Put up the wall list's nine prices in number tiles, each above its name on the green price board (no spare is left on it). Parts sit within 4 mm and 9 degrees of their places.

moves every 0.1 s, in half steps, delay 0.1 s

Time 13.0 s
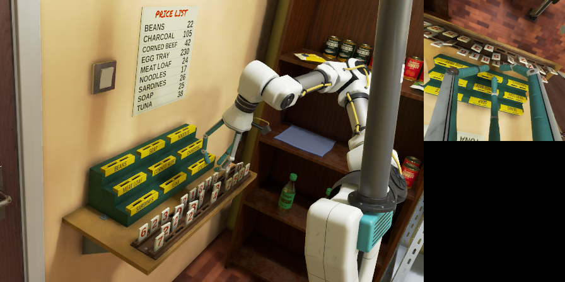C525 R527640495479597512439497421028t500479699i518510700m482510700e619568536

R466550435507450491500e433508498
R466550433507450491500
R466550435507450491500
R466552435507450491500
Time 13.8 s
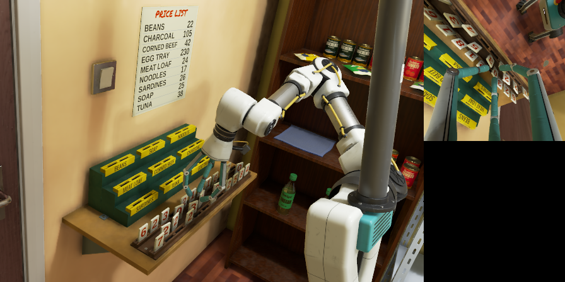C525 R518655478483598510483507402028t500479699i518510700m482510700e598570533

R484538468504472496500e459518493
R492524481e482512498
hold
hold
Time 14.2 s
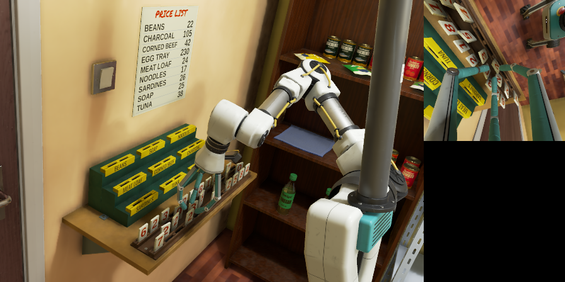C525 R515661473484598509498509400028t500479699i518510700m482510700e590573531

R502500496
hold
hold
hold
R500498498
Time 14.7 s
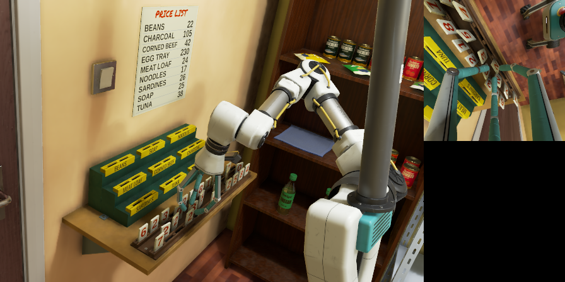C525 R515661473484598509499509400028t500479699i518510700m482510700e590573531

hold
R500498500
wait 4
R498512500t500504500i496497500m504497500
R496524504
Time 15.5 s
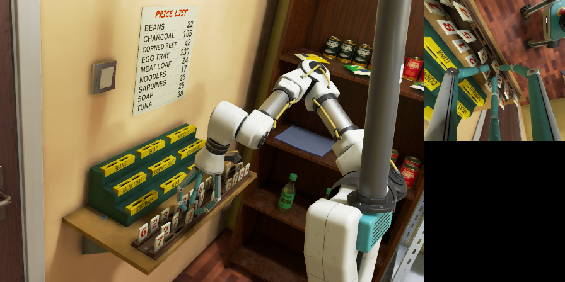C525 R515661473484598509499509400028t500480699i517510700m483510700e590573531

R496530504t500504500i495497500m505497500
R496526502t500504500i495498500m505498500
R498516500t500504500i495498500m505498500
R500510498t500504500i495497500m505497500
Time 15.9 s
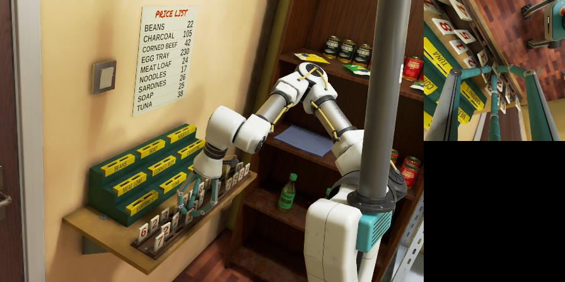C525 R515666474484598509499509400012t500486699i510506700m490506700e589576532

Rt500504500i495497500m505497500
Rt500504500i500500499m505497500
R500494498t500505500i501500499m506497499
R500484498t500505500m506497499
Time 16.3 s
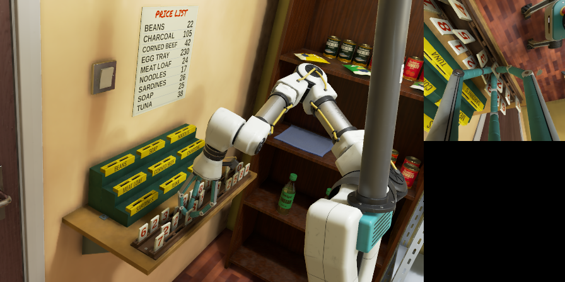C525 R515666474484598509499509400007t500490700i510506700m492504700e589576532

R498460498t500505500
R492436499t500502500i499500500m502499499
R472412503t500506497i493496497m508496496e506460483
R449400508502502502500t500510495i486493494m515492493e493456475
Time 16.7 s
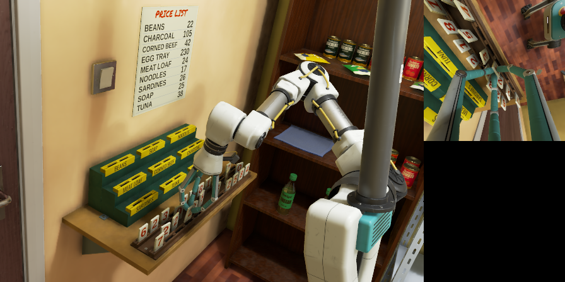C525 R514661474484598509499509400004t500493700i511506700m495503700e590574532

R417404514t500513494i482490492m519489491e472464469
R393414516502500502500e451476463
R376428520502500502500i483491493e437486459
R366434522502500504500e430492456
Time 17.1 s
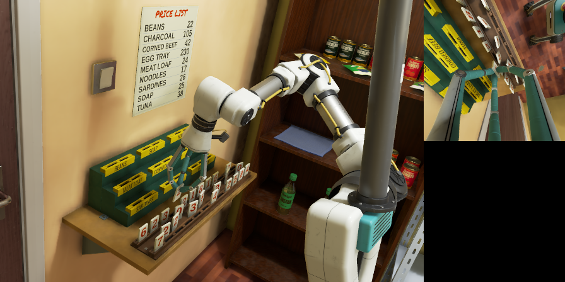C525 R502647476483598510498509400001t500495698i510505699m496502699e587568527

R362438522e424500452
R362440524503500506500e422502449
R362442524e421504443
R366444524505498506500
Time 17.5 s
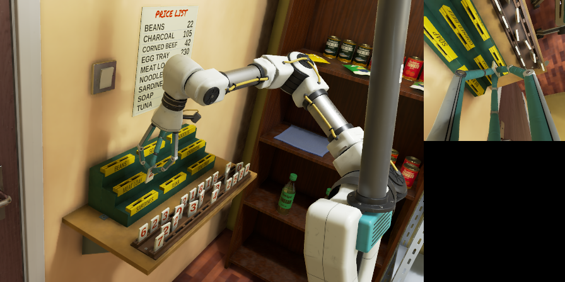C525 R479637481482598510498510401001t500495698i510505699m496502699e572567517

R376452520
R393464518
R423482513502500504500
R453500507
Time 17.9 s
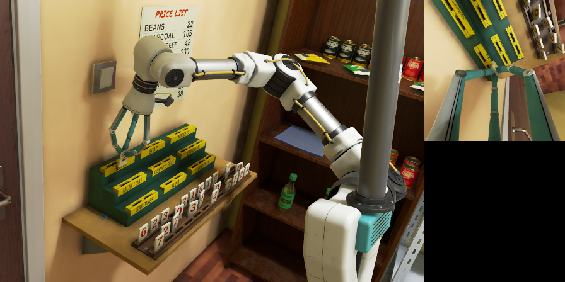C525 R462631484481597511499511401001t500495698i510505699m496502699e563568510

hold
hold
R498502498
hold
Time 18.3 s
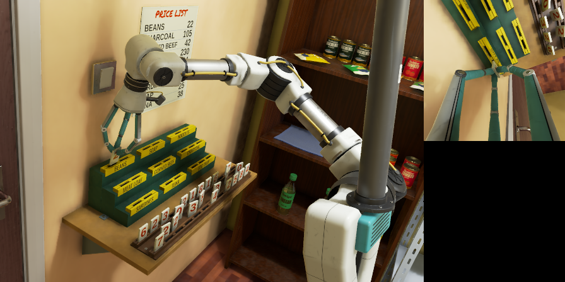C525 R458632485480597512499512401001t500495698i510505699m496502699e559570507

hold
hold
R498500498
R494504499498502502500
R494512499
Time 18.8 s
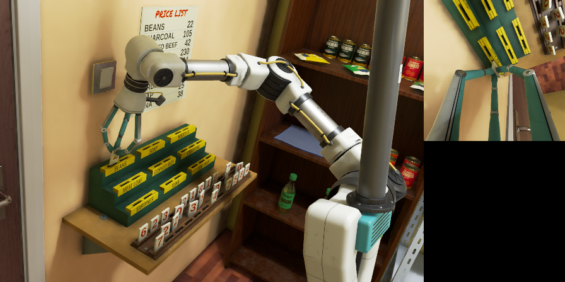C525 R458632485480597512498512401001t500495698i510505699m496502699e559570507

R496516498
R496514500500500500500
R494510501e494506497
R492508503
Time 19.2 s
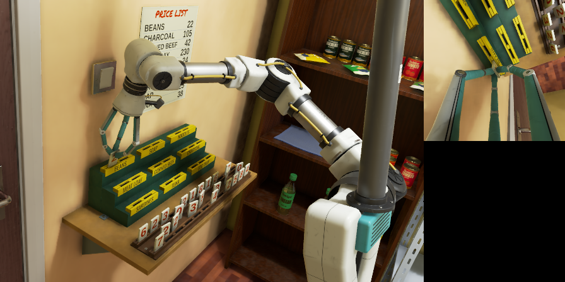C525 R457634485479597511498511401001t500495698i510505699m496502699e559571507

R492508501
R494506501
hold
hold
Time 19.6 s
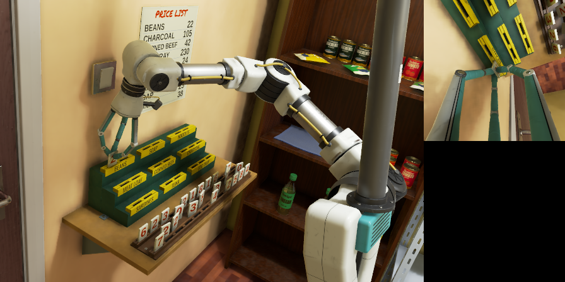C525 R456636486479597511498511401001t500495698i510505698m496502699e558572507

hold
hold
Rt500509496i485492494m515491492
R500500498t500499499i494497498m503498497
R500502498t500489500i504503500m491505499
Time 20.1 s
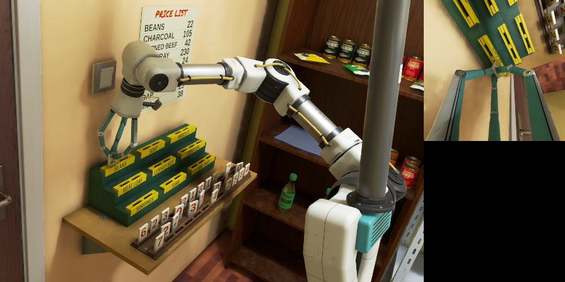C525 R456636486479597511498511401001t500495698i510505698m496502699e558572507

Rt500486501i508505501m487508500
Rt500486501i509506501m486510501
R502496496t500494501i505503501m493505501
R502486496t500499501m498501501
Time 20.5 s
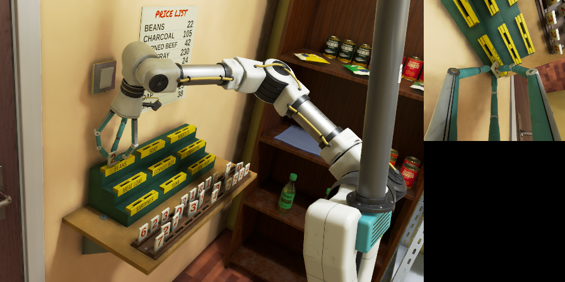C525 R455636486479597511498511401026t500480699i517509699m484509699e558572507

R502474496m501499500
R507454493t500501500i499500500
R517442486
R540458467500502500500e523470503
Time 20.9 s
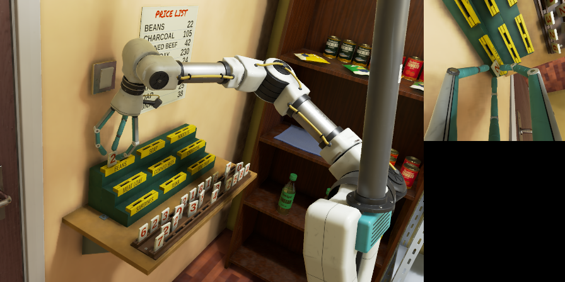C525 R456634486479597511498511401029t500479700i518510699m482510699e558571506

R568488448500504498500e536472518
R587528434500506496500
R596554428498508496500
R598570424498510496500
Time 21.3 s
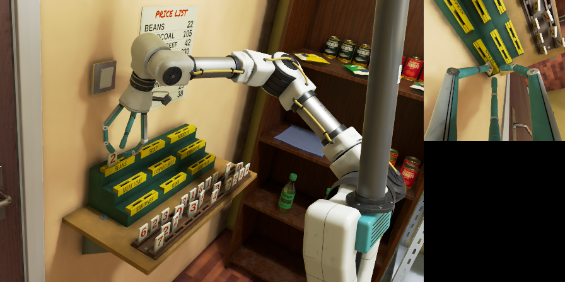C525 R465631479480597512496511401028t500479700i518510699m482510699e564566509

R598576424498510496500e528504529
R600578424498510496500e523504524
R600578424498508496500e518502518
R598578426497508494500e512506515
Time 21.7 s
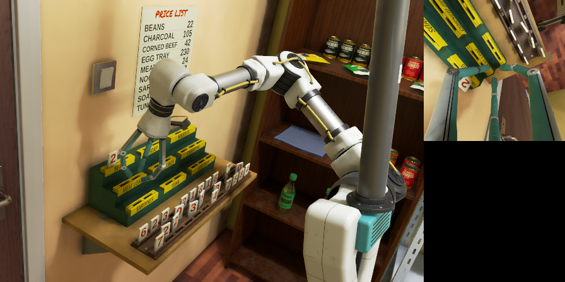C525 R478641469481598512491510401028t500479700i518510699m482510699e568566513

R595576431497508494500e507504509
R585570436498508496500e498506502
R572562445500506496500e496508502
R550550460
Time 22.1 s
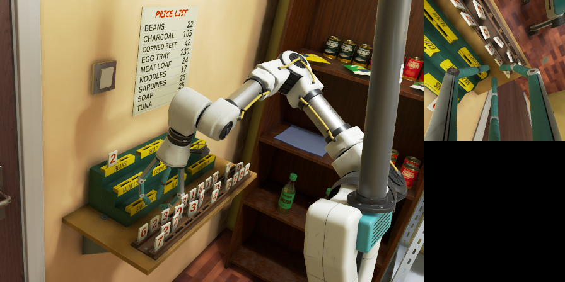C525 R495654458484598512487510401028t500479700i518510699m482510699e569566514

R531540474500502498500
R515526486498502498500
hold
hold
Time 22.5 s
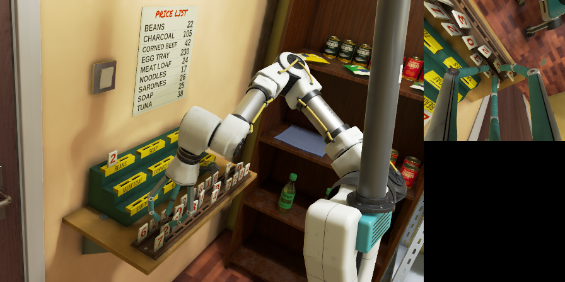C525 R500660454485598512486509402028t500479700i518510699m482510699e568568514

hold
hold
hold
R496514500t500505500i496497500m504498500
R494528503502502500500
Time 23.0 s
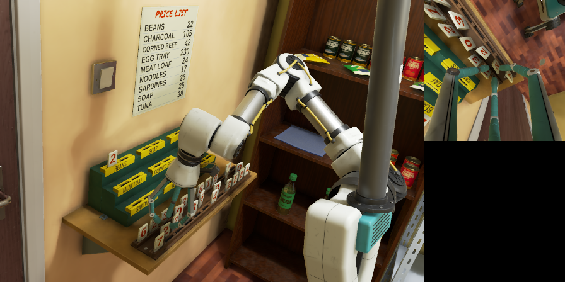C525 R500661454485598511485509401028t500480700i517510699m482510699e568568514

R494534503t500505500i496498500m504498500
R496530500t500505500i496498500m504498500
R500518498t500505500i496498500m504498500
R500512498t500505500i496498500m504498500
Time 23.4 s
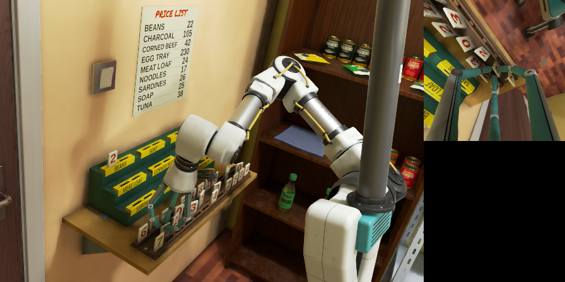C525 R499666455486598512485510402014t500487700i512507699m488507699e566570514

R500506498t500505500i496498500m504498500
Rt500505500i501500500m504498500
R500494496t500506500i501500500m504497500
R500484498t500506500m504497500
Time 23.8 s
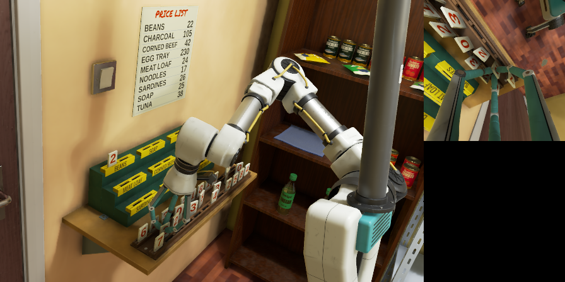C525 R499667455486598512484510402007t500492700i511506700m492505700e566571514

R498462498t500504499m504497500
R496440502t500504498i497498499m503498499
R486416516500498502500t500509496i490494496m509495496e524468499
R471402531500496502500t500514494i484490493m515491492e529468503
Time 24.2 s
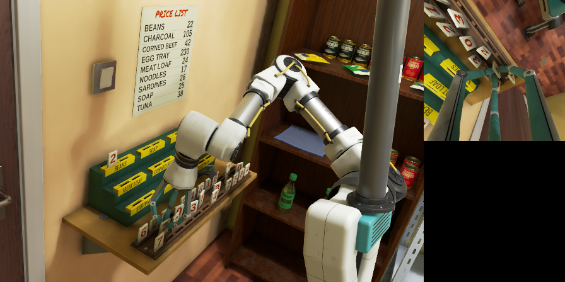C525 R499661455486598512484510402004t500495700i511507700m494503700e567570514

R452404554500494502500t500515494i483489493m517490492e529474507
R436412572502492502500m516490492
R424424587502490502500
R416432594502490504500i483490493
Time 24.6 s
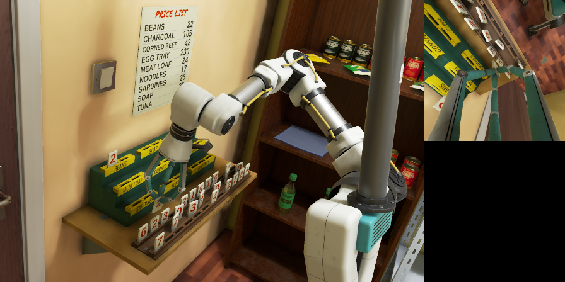C525 R492648463484598512487510401001t500497699i510506699m496503699e571565515

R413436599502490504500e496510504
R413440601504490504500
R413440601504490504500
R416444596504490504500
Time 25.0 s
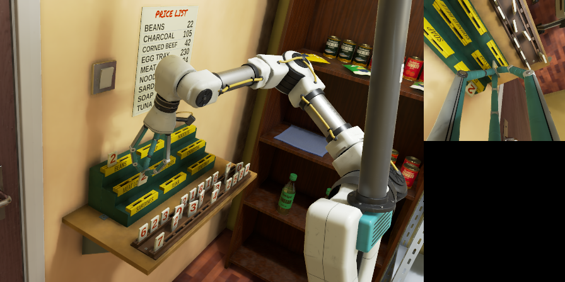C525 R478638478482598511493510401001t500497699i510506699m496503699e571566516

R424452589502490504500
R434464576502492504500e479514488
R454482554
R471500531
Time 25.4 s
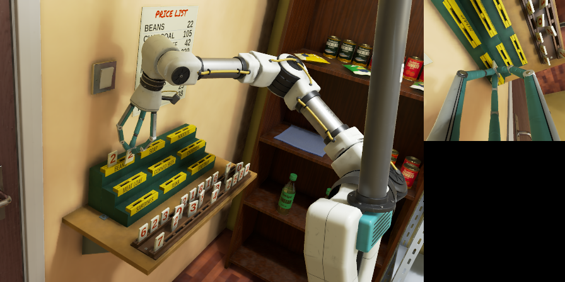C525 R466631492480597511497511401000t500497699i510506699m496503699e568569514

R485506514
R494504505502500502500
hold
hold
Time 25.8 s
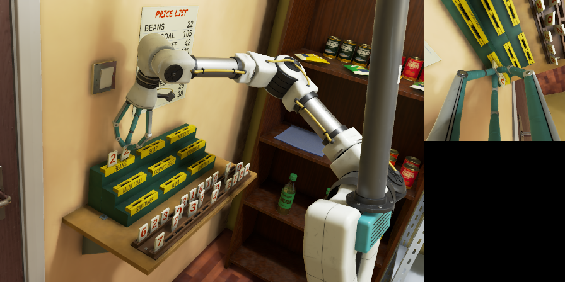C525 R464632495480597512498512401001t500497699i510506699m496503699e566570514

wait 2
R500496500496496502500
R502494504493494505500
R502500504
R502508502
